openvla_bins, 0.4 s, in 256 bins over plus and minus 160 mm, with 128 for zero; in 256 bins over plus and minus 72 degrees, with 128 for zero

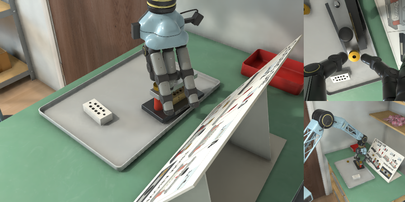R 18 -53 747, -1 78 63, 39 58 -72, 29, tips 0 -27 176, 30 115 165, 0 25 178, -30 115 165. Camera 538, 0 -78 -63

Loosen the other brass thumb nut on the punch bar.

128 131 130 128 181 170 50 128 128 128 128 130 126 128 128 128 128 131 126
